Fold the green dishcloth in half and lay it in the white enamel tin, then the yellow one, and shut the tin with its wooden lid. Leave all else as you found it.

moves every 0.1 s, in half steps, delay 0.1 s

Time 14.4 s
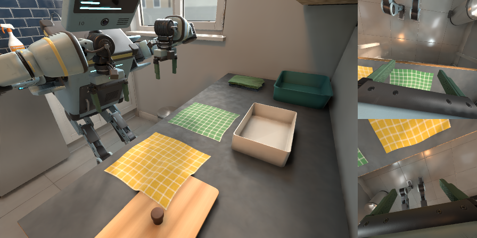C530 R437574403499600500435500424110e378531354 L484565472500600500564500577110e513523541

hold
B504499502
B514497509
B527495517
B540492525
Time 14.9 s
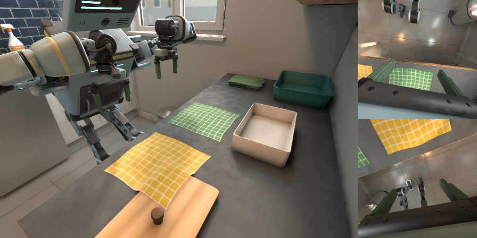C530 R441574401500600500437500423110e381531352 L486565471501600500562500578110e514523541

B550490531
B557490536
B560489538
B560489538
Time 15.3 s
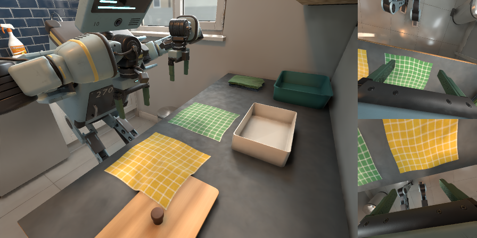C530 R468574388500600500446500416110e416531333 L506565463500600500553500585110e526523536

B557490536
B550491532
B541492527
B530494519
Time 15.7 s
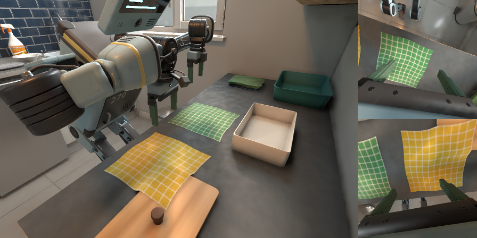C530 R494575380499600500454500411110e447531320 L524565459500600500545500590110e536523533

B516497511
hold
hold
hold
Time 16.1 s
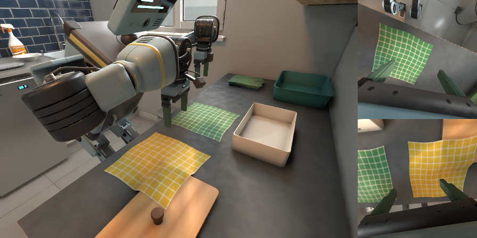C530 R498574380499600500456500410110e452531319 L526565459500600500543500590110e538523533

hold
hold
hold
hold
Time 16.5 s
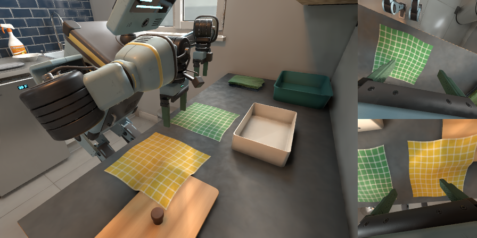C530 R498574380499600500456500410110e452531319 L526565458500600500543500590110e537523533

hold
hold
R502502504500494500497 L503504500500508500497
R505504509500488500491 L506508499500516500491
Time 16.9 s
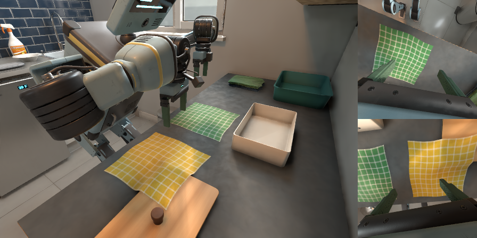C530 R498574380499600500457500410107e453531319 L526565458500600500545500589107e538524533

R511508516500478500500 L510512500500526500500
R513512520500472500493 L514516498500534500493
R513514523500468500500 L514520498500536500500
R513512523500468500494 L514520498500538500494
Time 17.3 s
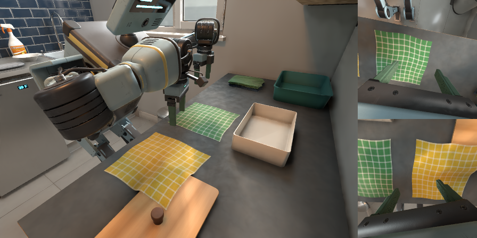C530 R500577384499600500475500403094e457533321 L529569458500600500564500577094e539527533

R513512523500468500500 L514518498500538500500
R513512520500468500494 L514518498500538500494
R514512521500470500500 L514518498500538500500e502508501
R513512523500470500493 L514518498500538500493
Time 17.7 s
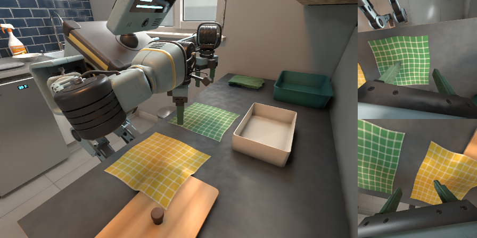C530 R503579389499600500499500400082e462535325 L532573458500600501583500555082e540530533

R513514523500468500500 L514518498498538499500
R514512521501468498494 L514520498500538500494
R514512521501468498500e516500515 L514520498500538500500
R513512523500468500493e518502516 L512520497500538500493
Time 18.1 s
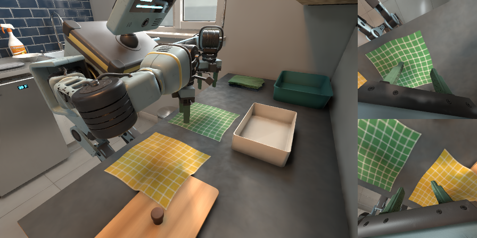C530 R506582393500600500523500403069e466537328 L535577457500600500596500529069e540533533

R511514521500470500500 L514518498500538500500
R513514523500470500494 L514520498500538500494
R514516521500468500500 L514524498500538500500
R515518524500468500494 L515526497498538499494
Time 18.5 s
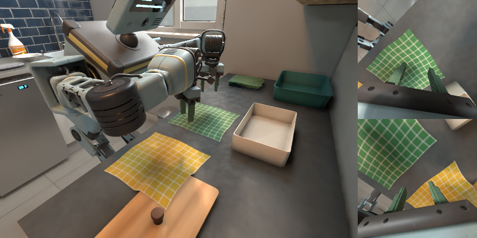C530 R509585398499600500543500410056e469538331 L538581457500600500600500504056e541535533

R515522524500468500500 L515526497498538499500
R515522524500468500494 L517528498500538500494
R515526524501468498500 L516534499500538500500
R515530527501468498494 L517538498500538500494
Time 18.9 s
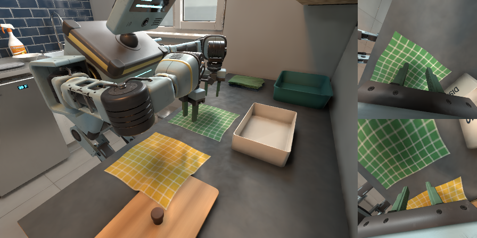C530 R512590403499600500566500425044e475543336 L542588456500600500596500472044e542541533

R516536528498468499500 L517544498500538500500e502516501
R518542529498468499500e520516526 L517550498500536500500e502516497
R515540524500474500500 L516546499501528498500
R512532517500482500500 L511538499498520499500
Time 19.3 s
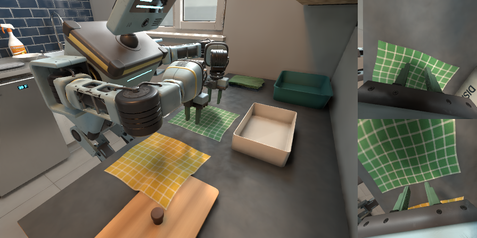C530 R515599409500600500581500441038e479547342 L546598456500600500586501449038e542545532

R505518509 L507522498498510499500
R502506504501498498497 L503508500500504500497
R500500500501500498497 L498498499500500500497
R498500499500500500500
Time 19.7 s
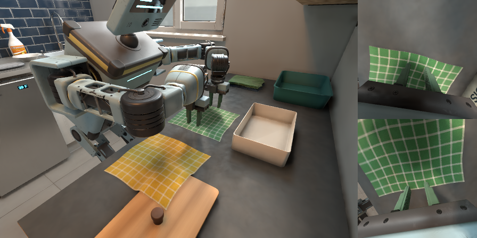C530 R516601411500600500583500445035e480548342 L546601456500600500583500444035e542546532

L500500500
hold
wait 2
R502506501 L500506500
R503518500 L502516501
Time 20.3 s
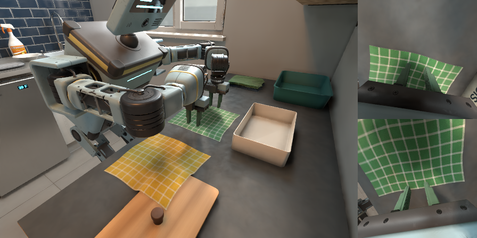C530 R516601411500600500583500445035e480548343 L546601456500600500583500445035e542546532

R504526498500498500500 L503524502
R506526499 L502524501
R504520501 L500520500501500498500
R502514501 L500512500
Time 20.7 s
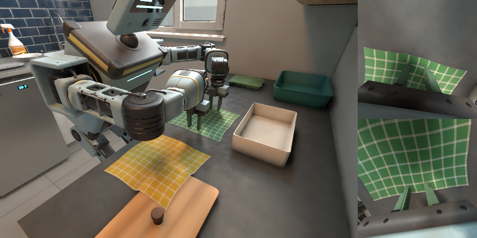C530 R517607410500600500584500445035e480551343 L547606456500600500583500445035e542548532

R500508500 L500508500
R500508500
hold
R500506500
R500506500502500501493 L500506500499500502493
hold
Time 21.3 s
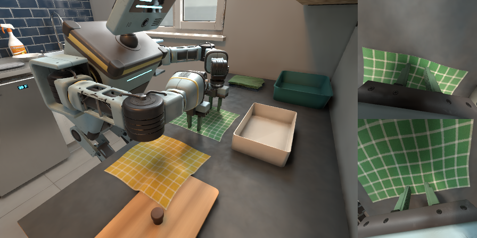C530 R517607411500600500584500445034e480552343 L547606456500600500583500445033e542549532

R500506500500500500490 L502506501500500500490
R498506499500500500492
R498504499500500500490 L502506501500500500490
hold
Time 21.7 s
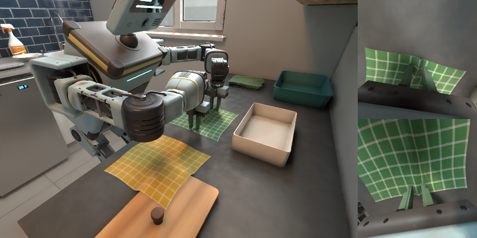C530 R517607411500600500584500445015e480552343 L547606456500600500583500445014e542549532

R501506498500500500492 L500506500500500500493
hold
R501506498499500502495 L500506500502500501495
hold
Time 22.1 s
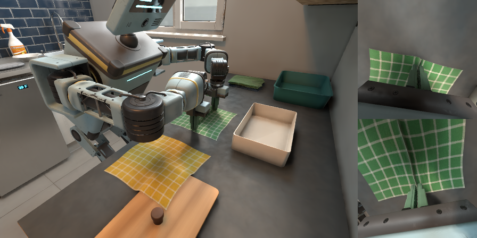C530 R517607411500600500584500445002e480552343 L547606456500600500583500445002e542549532

hold
R501504498
hold
L500508500
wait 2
R501488498 L500492500
R501468498 L502472501
R501438498 L503440500
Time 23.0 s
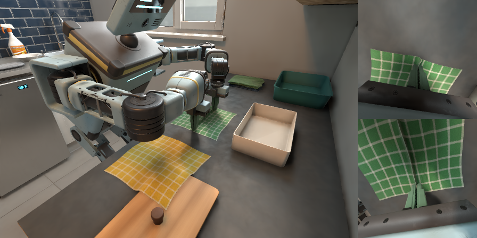C530 R517604410500600500584501445002e480550343 L547603456500600501583500445002e542548532

R501414498500500497500 L502416497498498499500
R508402493498500496500 L510406493497498498500
R518404486495500494500e498438506 L520406487496500495500e500456490
R534410478493500490500e497438508 L534410478495500491500e501454483
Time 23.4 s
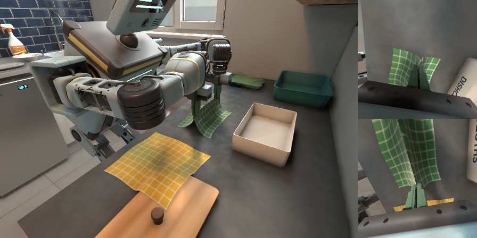C530 R519584409503600499584497445002e479539343 L549584454502600498584497445002e542540531

R546416470490500487500e495446509 L546416470491500485500e503464477
R560426461488500483500e495452509 L560426461488500483500e503472477
R569436452486500479500 L570434455486500479500e502470474
R575442449486500479500 L577440453486500479500
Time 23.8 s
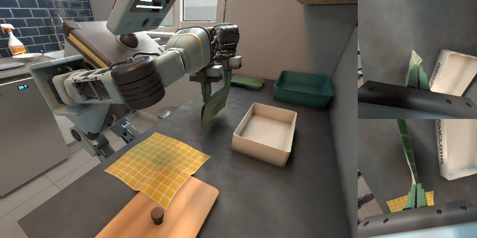C530 R532568401515598491583483446002e478529345 L561567447514599490582483446002e543532525

R577448449486500479500 L578446451487500477500
R581458447487500480500 L583458448487500480500
R585470442489500481500e503484512 L585470445489500481500
R589484440489502484500e505488516 L590484443491498483500
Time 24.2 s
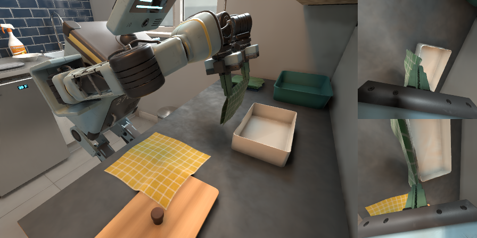C530 R549558390528594482579467449002e479524348 L579557435527594481579467448002e544529516

R589494440491502485500 L590494443491498485500
R590502443491500488500 L588504444493500490500
R585504445493500490500 L584506446494500488500
R564506456495500491500 L565506459e500500444
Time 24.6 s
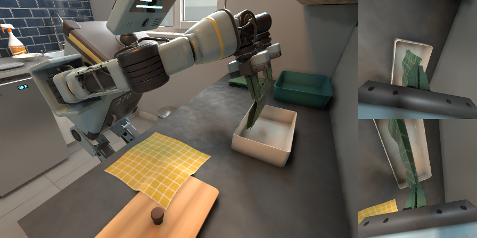C530 R568558377535591477576458450002e482525354 L597557423535591477576458450002e546530502

R542504472 L541504473498500493500e497498468
R521500486 L520502487
R507502498498500499500
R500502500
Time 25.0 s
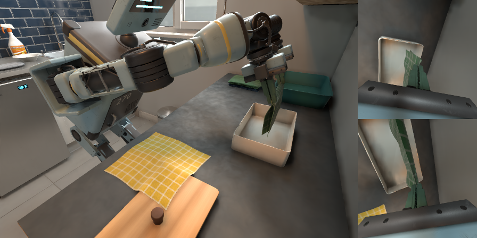C530 R573558374538589476575455451002e484526357 L603557420537590476575455451002e546530497

hold
hold
L502500501
hold
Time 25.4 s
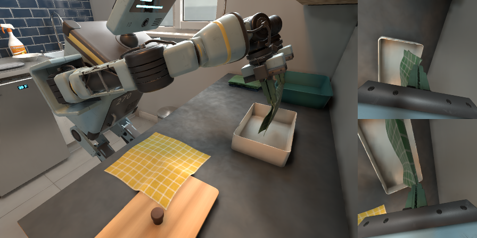C530 R573558373538589476575455451002e484526357 L603557420537590476575455451002e546530497

hold
hold
hold
R510512493 L509510495498500499500
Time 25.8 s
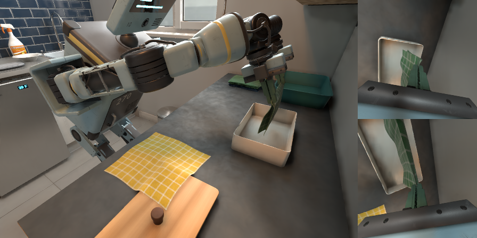C530 R573558374538589476575455451002e484526357 L603557420537590476575456451002e546530497

R521524486498500499500 L521524486
R537542475497500498500 L535542477500500497500
R546554470497500498500 L544552469498500496500
R546560470 L543558470
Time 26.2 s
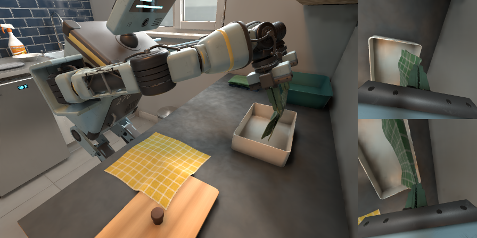C530 R580566369538589475574454451002e486531361 L610565415538589474574454451002e546534490

R538558476 L537558475
R520556487500500500500 L518556486500500500500
R500554500503500502500 L497554500503500502500
R475544516505500506500e494512472 L474542518505500506500
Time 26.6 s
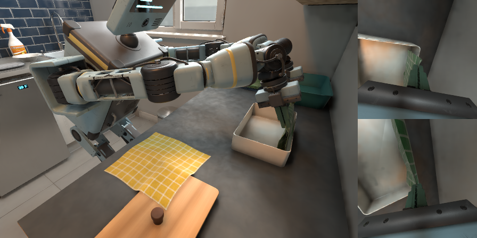C530 R585579366538589475575455451002e489538364 L614578412538589475575455451002e546541485

R457534530507500510500 L457534530507500510500
R449530534509500515500 L449530534509500515500
R449540534511500516500 L449540534511500516500e506508535
R454542530511500516500 L454540530511500519500
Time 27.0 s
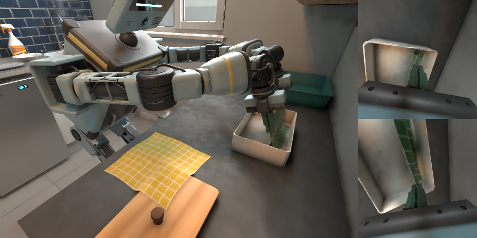C530 R575586373529594481578465449002e486541356 L604585419529594481578465449002e547543493

R455544529511500519500 L457542530511500519500
R460544525513500520500 L460544525511500519500
R467546523513500520500e502520501 L467548523514500518500
R475546516511500519500e501518506 L474546518514500518500
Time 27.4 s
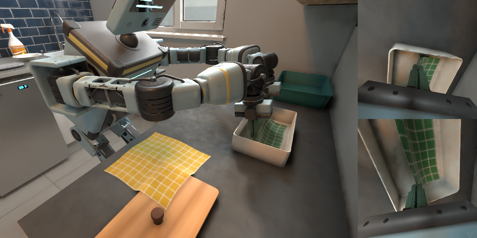C530 R566596378516598489582481446002e486546355 L596595424516598489582481446002e548546496

R480542513511500516510 L480540513512500517510
R488526509509500512506 L487526507506500512507
R495512504505500506516 L494514505504500505512
R499498502 L499498502503500502500
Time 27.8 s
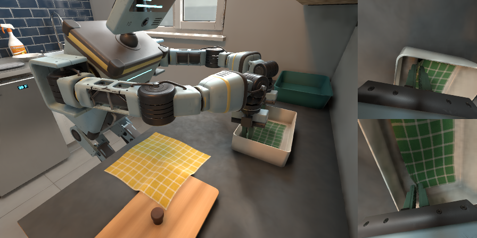C530 R563602380507600495583491445010e487549356 L593601426507600495583491445015e547549494

hold
L500496497
R500498500 L500498500
R500498500
